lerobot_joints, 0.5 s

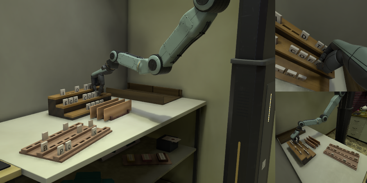R joints 12 38 60 9 -57 -13, 833 -111 99, 9 0 -100, 100 -1 9, 0, tips 19 42 148, 22 68 150, 8 53 78, -13 51 69. Torso joints 647. Base. Camera -456 1198 477, 59 -78 -20, -80 -60 1
{"j1.pos": 11.9, "j2.pos": 38.2, "j3.pos": 60.1, "j4.pos": 8.9, "j5.pos": -57.2, "j6.pos": -13.2, "grip.pos": 0, "thumb_x.pos": 19.2, "thumb_y.pos": 42.0, "thumb_z.pos": 148.4, "index_x.pos": 21.8, "index_y.pos": 68.5, "index_z.pos": 150.3, "middle_x.pos": 7.9, "middle_y.pos": 53.3, "middle_z.pos": 77.6, "ring_x.pos": -13.4, "ring_y.pos": 51.3, "ring_z.pos": 69.2, "t1.pos": 646.9, "forward.pos": 0.0, "left.pos": 0.0, "turn_left.pos": 0.0}

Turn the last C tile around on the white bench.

{"j1.pos": 9.4, "j2.pos": 33.7, "j3.pos": 73.4, "j4.pos": 6.5, "j5.pos": -65.5, "j6.pos": -9.2, "grip.pos": 6, "thumb_x.pos": 19.2, "thumb_y.pos": 37.2, "thumb_z.pos": 148.4, "index_x.pos": 20.7, "index_y.pos": 75.0, "index_z.pos": 150.2, "middle_x.pos": 8.0, "middle_y.pos": 52.5, "middle_z.pos": 84.7, "ring_x.pos": -13.3, "ring_y.pos": 48.8, "ring_z.pos": 78.7, "t1.pos": 646.8, "forward.pos": 0.0, "left.pos": 0.0, "turn_left.pos": 0.0}
